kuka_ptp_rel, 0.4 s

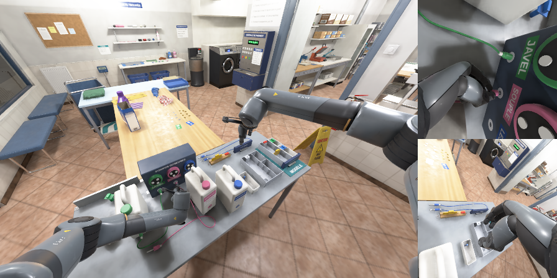R joints 88 57 -83 86 -114 67 -112, 651 -131 1270, 0 -1 -100, 97 -23 0, 34, tips 17 22 124, 26 72 124, 6 72 124, -13 40 67. L joints 32 35 -79 76 1 -61 -101, 588 213 934, 95 13 -29, 32 -31 89, 2, tips 22 -36 124, 24 -55 122, 6 -54 120, -12 -33 67. Torso joints 921. Base. Camera 129 2 1688, 78 4 -63, 4 -100 0

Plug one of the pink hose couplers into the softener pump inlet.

R: GRIP(33.9)
L: PTP_REL {A1 0.57, A2 -0.49, A3 0.04, A4 -2.11, A5 0.74, A6 1.55, A7 -0.54}
L: GRIP(0.0)
